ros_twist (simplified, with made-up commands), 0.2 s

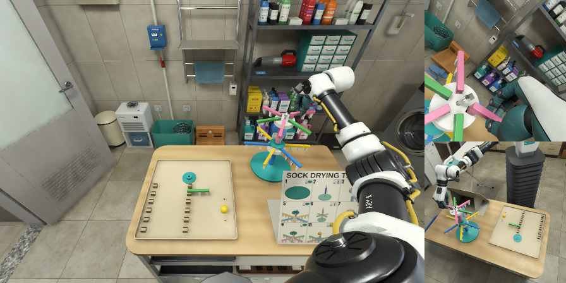R 456 -702 353, 2 -8 -100, 91 -42 6, 6, tips 15 35 124, 24 57 126, 5 57 125, -10 43 56, -22 42 51. Base. Head -30 42. Camera 64 -49 790, 64 -37 -67, -50 -87 0

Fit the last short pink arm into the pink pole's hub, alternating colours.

twist: {linear: {x: -0.001, y: 0.002, z: -0.018}, angular: {x: -0.01, y: 0.00, z: -0.02}}
gripper: {position: 0.000}
thumb: {thumb_x: 0.000, thumb_y: 0.000, thumb_z: 0.000}
index: {index_x: 0.000, index_y: 0.000, index_z: 0.000}
middle: {middle_x: 0.000, middle_y: 0.000, middle_z: 0.000}
ring: {ring_x: 0.000, ring_y: 0.000, ring_z: 0.000}
little: {little_x: 0.000, little_y: 0.000, little_z: 0.000}
cmd_vel: {linear: {x: 0.000, y: 0.000}, angular: {z: 0.00}}
head: {pan: 0.00, tilt: 0.00}
